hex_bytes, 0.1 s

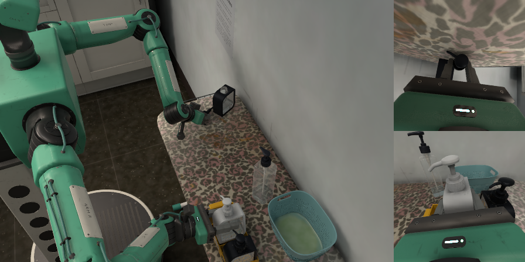R 40 1037 625, 94 18 28, 30 -14 -94, 50. L -40 1131 1177, 47 65 60, -79 1 62, 31. Base. Camera 1882, -4 72 69, 100 6 0

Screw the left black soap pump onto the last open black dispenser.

7E0826808811803873A3C800800800800800800CDC800800800
